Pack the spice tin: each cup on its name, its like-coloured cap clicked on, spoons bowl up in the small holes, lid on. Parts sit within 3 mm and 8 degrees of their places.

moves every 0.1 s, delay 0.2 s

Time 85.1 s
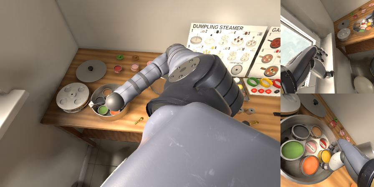C557 R474653335510599501491500600031t515515624i515577625m507545563r490543556l478542551e537588354 L386565233500600500528500404040t515491624i515416626m506456574r490460566l479461559e400549137 E444558

R500497500t500499500i500501500
R500494501t500498500i500502500
R500482502500501500500t500497500i500503500
R502469507500502500500t500499500i500501500
R505465522500503500500t500495500i500506500m500499503r500499502l500499501e511474512
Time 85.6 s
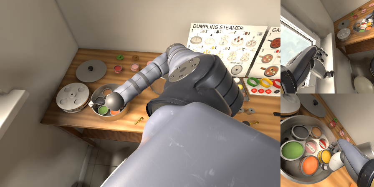C557 R474652335510599501491500600034t515513624i515579625m507545563r490543556l478542551e537587354 L386565232500600500528500404040t515491624i515416626m506456574r490460566l479461559e400549137 E444558

R508468537500505500500t500494500i500507500m500499506r500496503l501498505
R511476548500506500500r500499505l500498504
R513485553500506500500m500500506r500499504l501498504
R513492555500505500500t500499500m500500506r500500507l500499504
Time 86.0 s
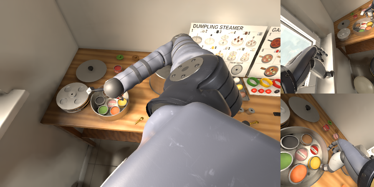C557 R477637346510599500497500600042t515508624i515586625m507544567r490541558l478540553e545574359 L386565233500600500528500404040t515491624i515416626m506456574r490460566l479461559e400549137 E444558

R513496555500505500500r500499505
R513499555500506500500r500500504l500501503
R512501555500506501500l501500502
R512503555501505501500r500500501
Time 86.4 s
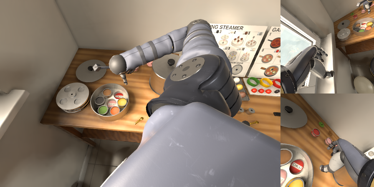C557 R482634370510599499505500600045t515506624i515587625m507544573r490540565l478539558e554564359 L385565233500600500528500404040t515491624i515416626m506456574r490460566l479461559e400549137 E444558

R513506555501505500500
R512511551501505500500m500499501
R510516544501505500500e494502502
R507520527
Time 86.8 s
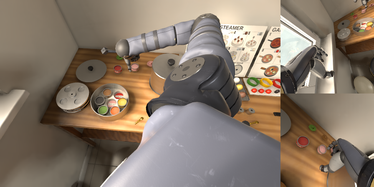C557 R488636394510600498513500599045t515506624i515587625m507544574r490540566l479539559e556562358 L386565232500600500528500404040t515491624i515416626m506456574r490460566l479461559e400549137 E444558

R502520511500502500500
R501514502
R500505500
hold
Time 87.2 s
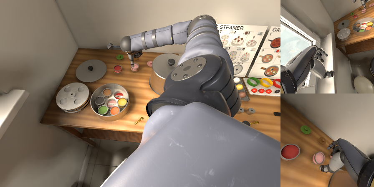C557 R490643404510599498517501598044t515506624i515587625m507543575r490540566l479539559e554564359 L386565232500600500528500404040t515491624i515416626m506456574r490460566l479461559e400549137 E444558

hold
hold
hold
R500506499
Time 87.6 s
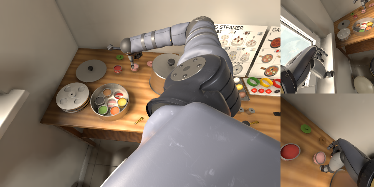C557 R490644404510600498518500598044t515506624i515587625m507543575r490540566l479539559e553565359 L386565233500600500528500404040t515491624i515416626m506456574r490460566l479461559e400549137 E444558

R500512499
R500516499
R500517500
R500516500
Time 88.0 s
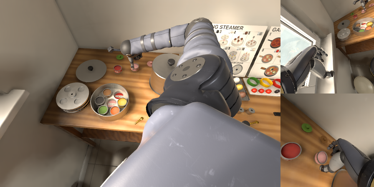C557 R490648404510600498518500598044t515506624i515587625m507543575r490540566l479539559e552567359 L386565233500600500528500404040t515491624i515416626m506456574r490460566l479461559e400549137 E444558

R500512500t500504500i501496500
R500507500t500512500i501488500
R500504500t500512500i500488500
Rt500511500i500488500
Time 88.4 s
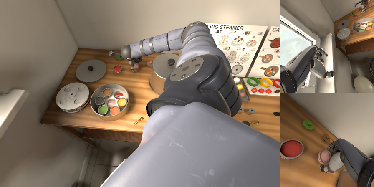C557 R490654404510600498518500598039t515510624i515583625m507543575r490540566l479539559e551569358 L386565232500600500528500404040t515491624i515416626m506456574r490460566l479461559e400549137 E444558

Rt500501500i500497500
Rt501510499i502488498m500500498r500500498l500500498
Rt501519497i502480496m500500497r500500497
R500499499t501522496i502477495m500500497l501500497
R500490499500498500500t501524495i502476495m500500497r500500497
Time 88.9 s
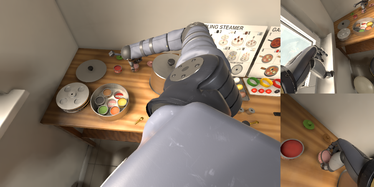C557 R490654404510600498518500598031t515514624i515578625m507543573r490540564l479539558e550569358 L386565232500600500528500404040t515491624i515416626m506456574r490460566l479461559e400549137 E444558

R499478498500495500500m500500497r500500497l501501497
R497466492500490500500m500500497
R493459484500485500500m500500497r500500497l500500498
R488461473500482500500i503475495m500500497r500500497l500500498
